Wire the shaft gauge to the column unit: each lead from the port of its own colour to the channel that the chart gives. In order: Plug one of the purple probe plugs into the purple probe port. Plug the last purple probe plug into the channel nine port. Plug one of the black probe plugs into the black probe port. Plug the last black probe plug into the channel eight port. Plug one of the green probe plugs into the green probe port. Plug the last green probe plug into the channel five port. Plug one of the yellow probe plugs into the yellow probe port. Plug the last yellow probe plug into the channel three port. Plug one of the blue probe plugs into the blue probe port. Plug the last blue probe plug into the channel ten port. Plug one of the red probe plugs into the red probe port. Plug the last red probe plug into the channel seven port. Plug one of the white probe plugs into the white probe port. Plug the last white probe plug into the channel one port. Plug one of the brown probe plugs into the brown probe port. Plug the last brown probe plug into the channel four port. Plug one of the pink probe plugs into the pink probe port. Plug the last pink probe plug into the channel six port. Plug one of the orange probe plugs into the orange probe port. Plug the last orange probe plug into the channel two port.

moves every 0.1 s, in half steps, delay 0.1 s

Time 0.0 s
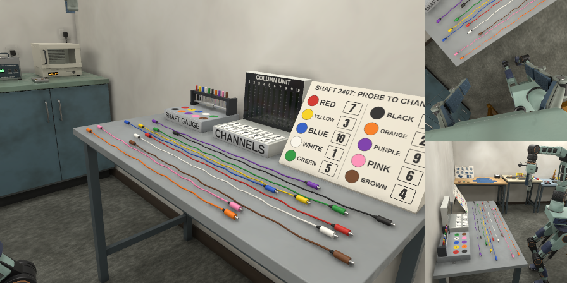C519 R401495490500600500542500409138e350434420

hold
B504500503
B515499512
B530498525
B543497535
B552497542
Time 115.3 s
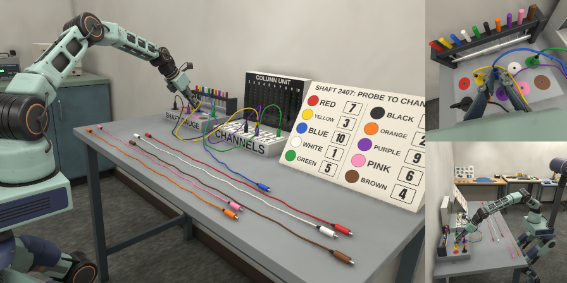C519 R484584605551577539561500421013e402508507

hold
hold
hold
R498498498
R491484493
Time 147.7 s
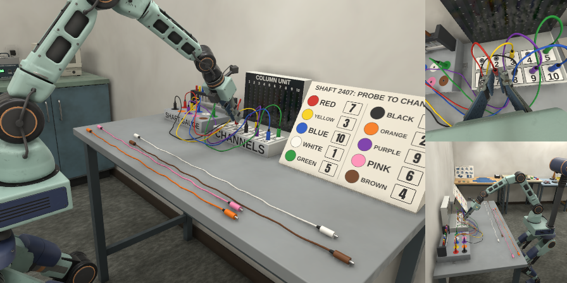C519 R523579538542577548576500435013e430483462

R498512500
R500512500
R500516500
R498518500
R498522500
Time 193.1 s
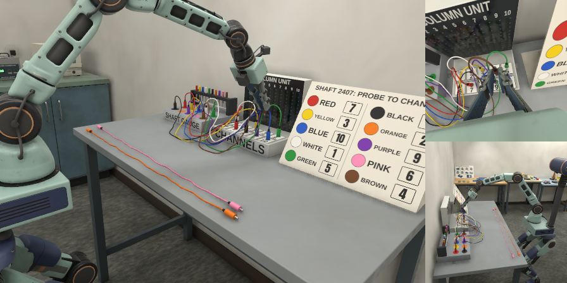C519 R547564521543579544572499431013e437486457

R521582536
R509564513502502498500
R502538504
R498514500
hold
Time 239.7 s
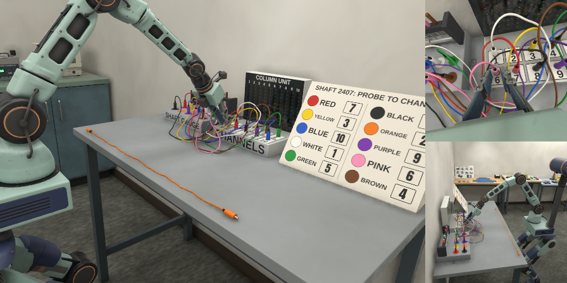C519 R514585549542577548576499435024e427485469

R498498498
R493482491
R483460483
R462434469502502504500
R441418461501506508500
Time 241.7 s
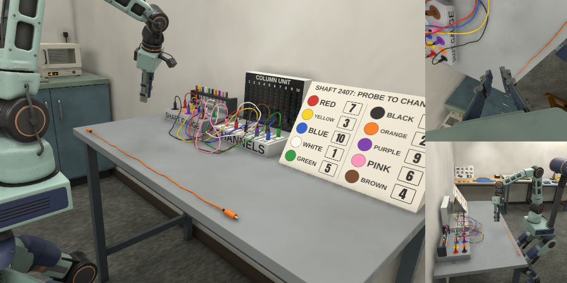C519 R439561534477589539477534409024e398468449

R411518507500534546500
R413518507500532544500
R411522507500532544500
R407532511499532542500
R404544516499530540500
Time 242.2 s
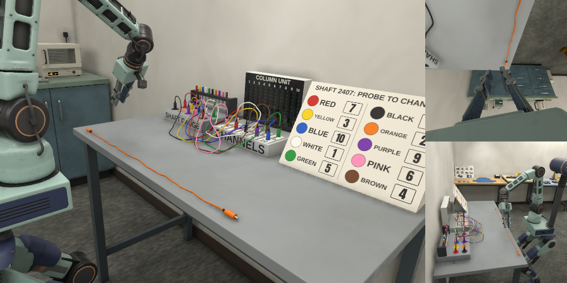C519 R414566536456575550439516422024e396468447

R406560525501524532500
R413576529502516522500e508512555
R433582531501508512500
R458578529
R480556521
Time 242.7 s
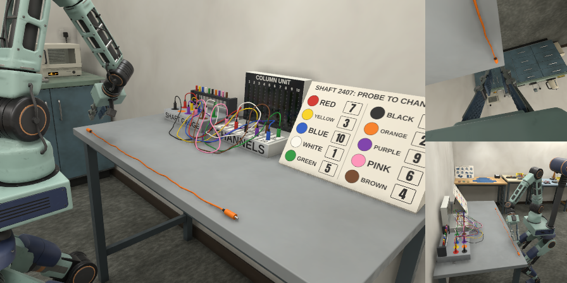C519 R392585543449564557425500434024e397470457

R491530511
R496512504500500498500
hold
hold
hold
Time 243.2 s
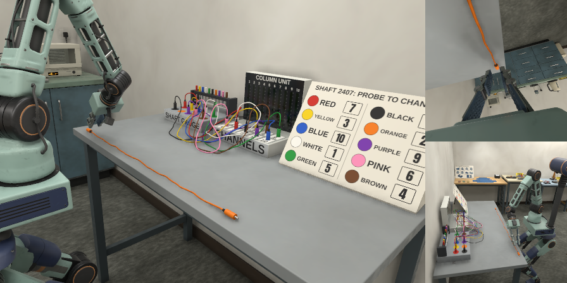C519 R390591545449564557425500433024e399473464

hold
R493502507
R487508517
R476516528
R467524536
R467532534
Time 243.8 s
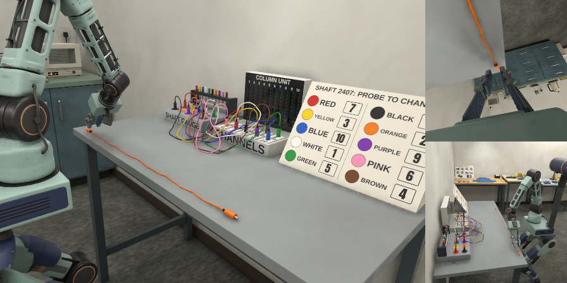C519 R387592549449564557426500433024e399474467

R476532528
R487526517500500500500
R491518507
R498508502
hold
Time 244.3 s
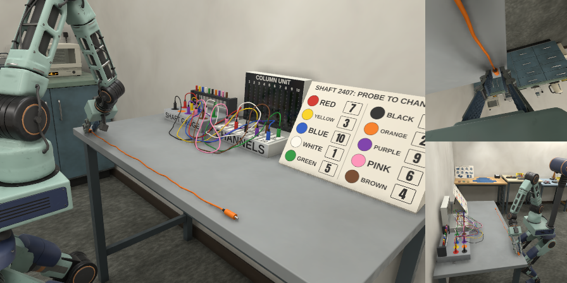C519 R381599555449564557426500433024e400479476

hold
R500504500500500500490
R500504500500500500490
R500504500498500498490
R500504500498500498485
hold
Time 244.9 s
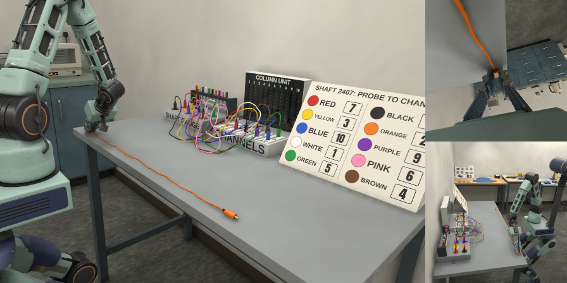C519 R381600555449564557426500433014e400479476

hold
R500504500500500500500
hold
hold
R506482502
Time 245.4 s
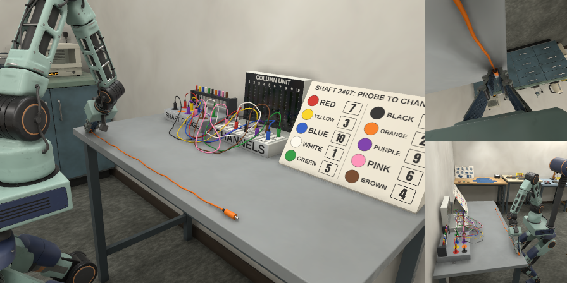C519 R381600555449564557426500433013e400479476

R511458507
R519422512500498498500
R525396514498494494500
R534390521496486480500
R544400528495478467500
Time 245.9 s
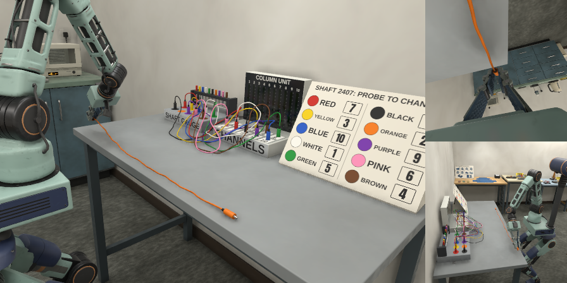C519 R385584557449566556427502432013e397473465

R551418534493474459500
R555440535491474457500
R559458537492472455500
R565470539494472455500
R569480542494472455500
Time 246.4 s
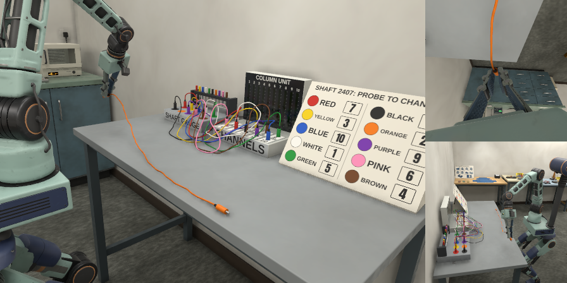C519 R399563566466585540450520416013e393472463

R571488542494472453500
R571494544494472453500e488526555
R569498544494470453500
R569500544492470453500
R569500542494472455500
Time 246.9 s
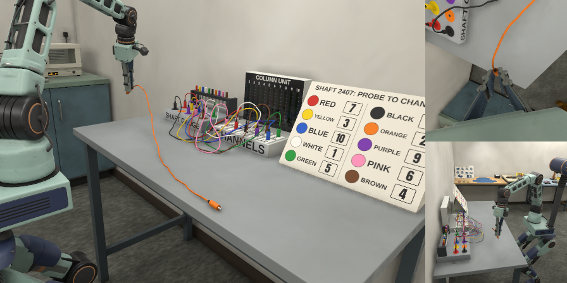C519 R420560579499596528490528405013e391480480

R571502542494472453500
R569502542494472453500
R567502541494470455500
R571502542494470455500
R573506544494472455500
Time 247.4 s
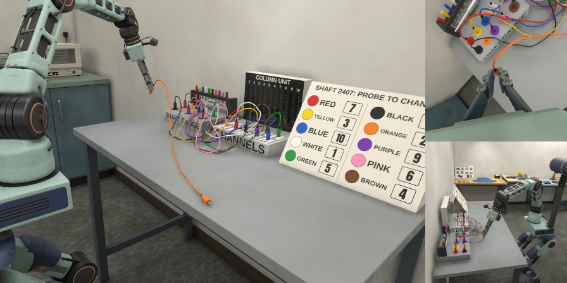C519 R440560591533591526526518405013e389488491

R577512546494472455500
R586532549495476461500
R590552549498482470500
R565572535499490484500
R531576516
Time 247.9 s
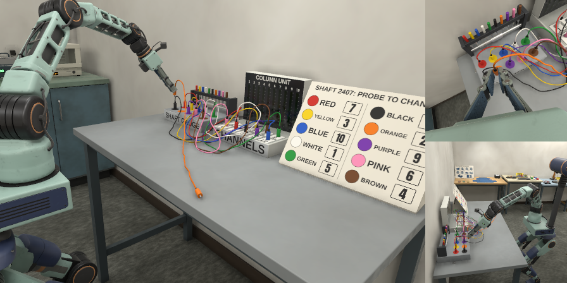C519 R460567603555578531548501412013e390498501

R512556505
R504534500
R500516498
hold
hold
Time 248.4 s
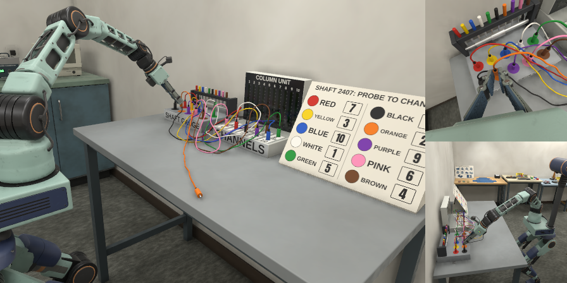C519 R464579606556577532549500413013e391504505

hold
hold
R502506500
R506510498
R512512499
R518508497
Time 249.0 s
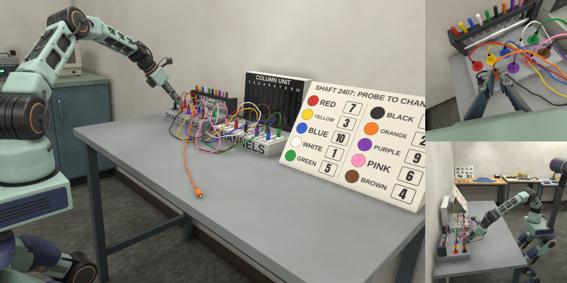C519 R465580605556577532549500413013e392504506

R520506498
R518502497
R514500497
R506500496
R490500497
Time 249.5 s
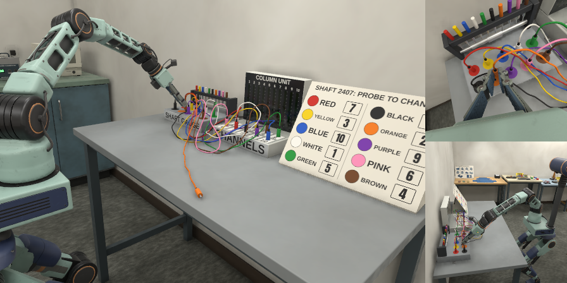C519 R469582605556577532549500413013e394505506

R474500496
R466498497
R468500499
R480500502
R492500503
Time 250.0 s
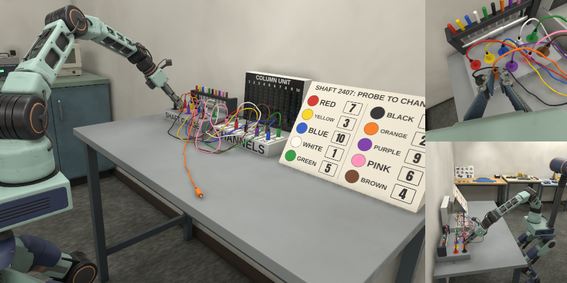C519 R463582604556577532549500413013e390503505

R502500504
R510502505
R512502503
R510500503
hold
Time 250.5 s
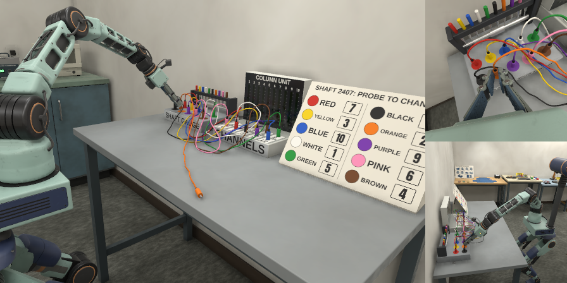C519 R464582605556577531549500413013e391505506

R502500500
hold
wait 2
R500506500
R500514500
R500524500
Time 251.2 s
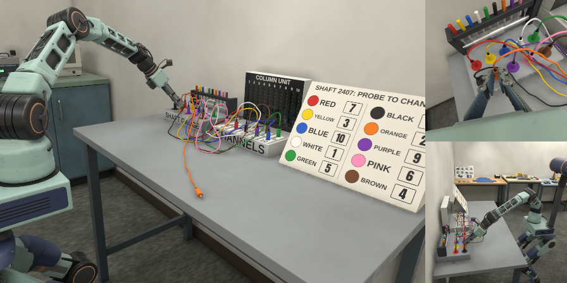C519 R464582605556577532549500413013e391505506

R498532498498500502500
R496536498
R496542498496500506500
R496534498
hold
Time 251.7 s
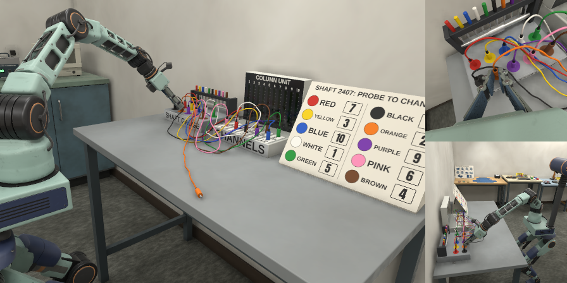C519 R465585605557576533549500413013e391506507

hold
hold
R498522498496500506500
R498510498496500504500
R498504500498500502500
R498498500
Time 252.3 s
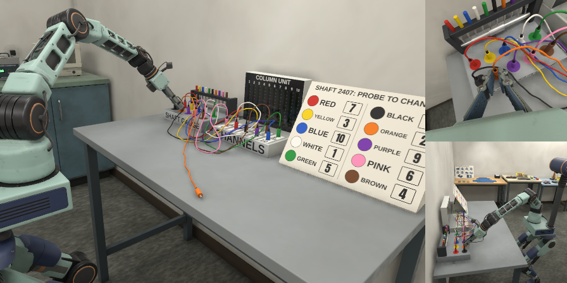C519 R465585605556576532550500413013e391506506

hold
R498498500500500502511
R498498500500500500500
hold
hold
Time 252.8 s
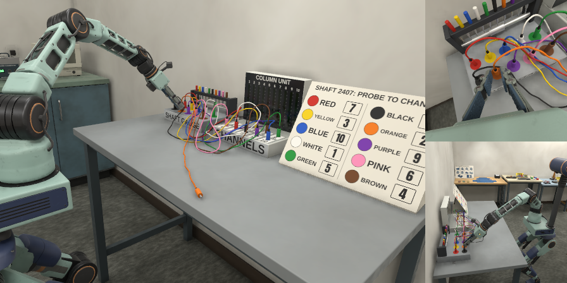C519 R464584605556576532550500413024e391505506

R500498498
R491482493
R479460486
R467434465498500502500
R460420443496498502500
R467424415490494505500
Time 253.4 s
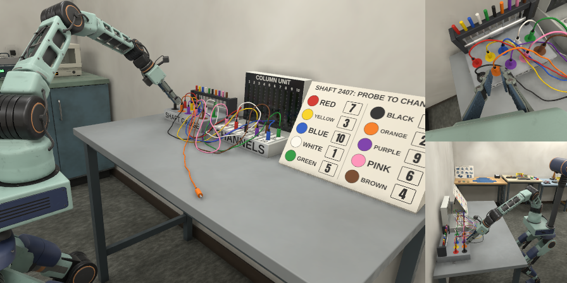C519 R460576601556577532550500413024e388499501

R476440394481488509500
R489458383471482514500
R496470377461478517500
R504480378456474519500
R508486376454472520500
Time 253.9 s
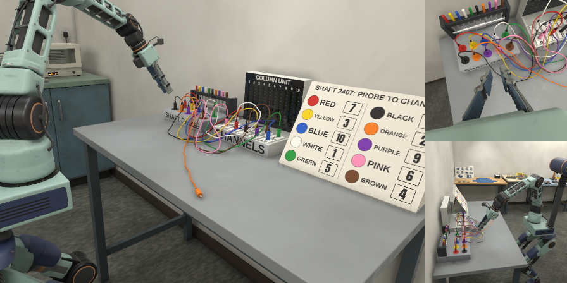C519 R454561573545586522562487422024e390479479

R514494377454472520500
R520498377454472520500
R526502378454472520500
R532506380454472518500
R535512382454472518500
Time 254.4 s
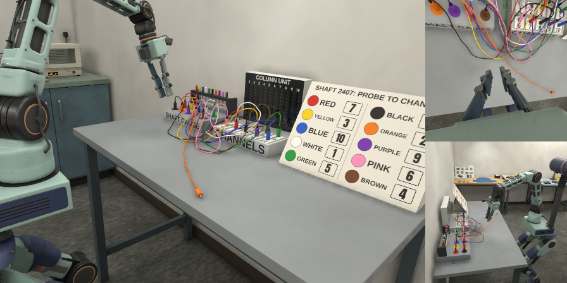C519 R459558540527596494583473451024e397475469

R537516383454472520500
R541518383454472520500
R543518383454472518500
R541518383454472518500
R539518383454472518500e517510515
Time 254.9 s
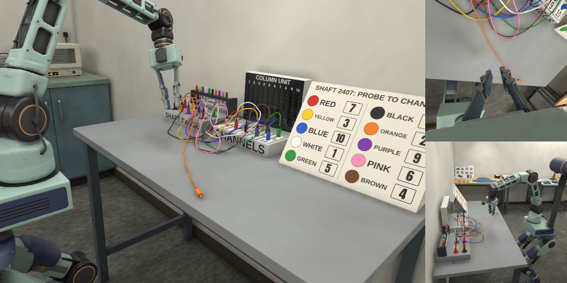C519 R469562508517590461596476487024e404476470

R539518383454470518500
R539520385457472517500
R541530383463476515500
R539542387469480512500
R535560390477486508500
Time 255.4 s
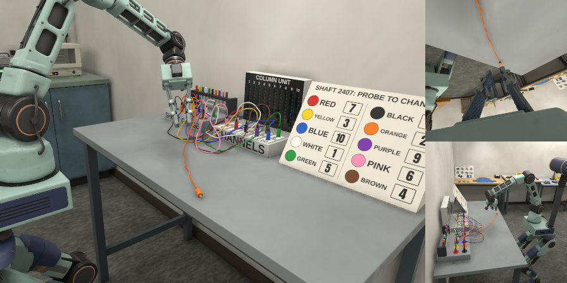C519 R480569476518572433598493519024e409478472

R530572404488492503500
R524576426494496502500
R516574449
R508556471
R503530484
